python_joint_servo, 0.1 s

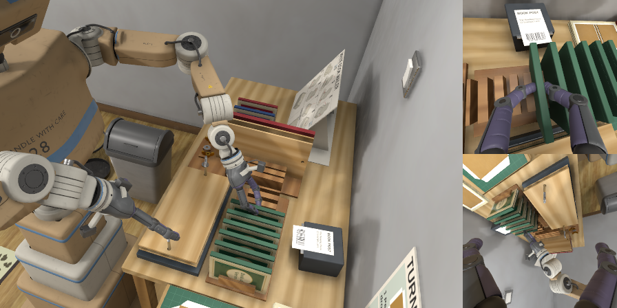R joints 110 38 -87 122 -59 3 28, 399 -77 289, 29 55 -78, -89 46 0, 126, tips 0 -97 131, 0 96 132. L joints 94 21 -110 79 -42 -16 -127, 598 138 120, 57 -22 -79, -10 -98 19, 7, tips 0 11 146, 0 -12 146. Torso joints 508. Base. Camera 680 -473 914, -19 69 -69, 94 32 6
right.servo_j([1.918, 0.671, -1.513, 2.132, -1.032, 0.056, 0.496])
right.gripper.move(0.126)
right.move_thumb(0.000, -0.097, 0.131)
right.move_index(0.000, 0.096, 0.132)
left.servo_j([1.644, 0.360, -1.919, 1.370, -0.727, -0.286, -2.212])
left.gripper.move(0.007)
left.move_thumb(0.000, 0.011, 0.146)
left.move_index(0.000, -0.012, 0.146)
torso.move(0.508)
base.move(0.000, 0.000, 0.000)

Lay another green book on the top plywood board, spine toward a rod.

right.move_thumb(0.000, -0.096, 0.130)
left.servo_j([1.678, 0.371, -1.903, 1.390, -0.759, -0.265, -2.199])
left.gripper.move(0.000)
left.move_thumb(0.000, -0.018, 0.128)
left.move_index(0.000, 0.027, 0.119)
